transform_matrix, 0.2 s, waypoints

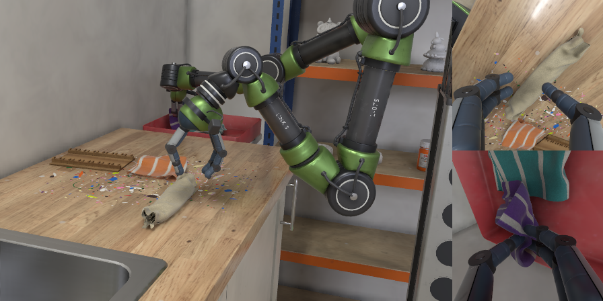R 779 -445 937, 15 -49 -86, -6 86 -50, 0, tips 0 -13 145, 12 2 146, -12 2 147. L 429 351 1002, 10 0 -99, 81 58 8, 42, tips 0 30 145, 12 -29 147, -12 -29 147. Base. Camera 76 1323 1330, 27 -92 -27, -95 -29 5
right matrix: -0.988 -0.056 0.145 0.779 -0.121 0.864 -0.488 -0.445 -0.098 -0.500 -0.861 0.937; gripper: 0.000; thumb: 0.000 -0.013 0.145; index: 0.012 0.002 0.146; middle: -0.012 0.002 0.147
left matrix: -0.580 0.808 0.101 0.429 0.812 0.583 -0.003 0.351 -0.061 0.080 -0.995 1.002; gripper: 0.042; thumb: 0.000 0.030 0.145; index: 0.012 -0.029 0.147; middle: -0.012 -0.029 0.147
base: 0.000 0.000 0.000

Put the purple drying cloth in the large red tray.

right matrix: -0.988 -0.056 0.143 0.778 -0.116 0.880 -0.461 -0.428 -0.100 -0.472 -0.876 0.923; thumb: 0.000 -0.007 0.143; index: 0.012 -0.001 0.144; middle: -0.012 -0.004 0.145
left matrix: -0.569 0.816 0.101 0.429 0.820 0.572 -0.002 0.350 -0.059 0.081 -0.995 1.002; gripper: 0.041
base: 0.000 0.000 0.001
